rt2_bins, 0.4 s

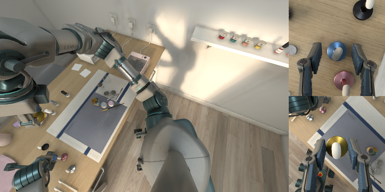R 469 -168 1136, 49 13 -86, 24 -97 -1, 36. L 690 -39 787, 50 -15 -85, -27 -96 1, 49. Base. Head -97 65. Camera 165 -63 1411, -6 -43 -90, -99 12 1

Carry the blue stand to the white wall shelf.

0 128 128 128 128 128 128 255 128 128 124 128 128 128 125 128 128 128 128 128
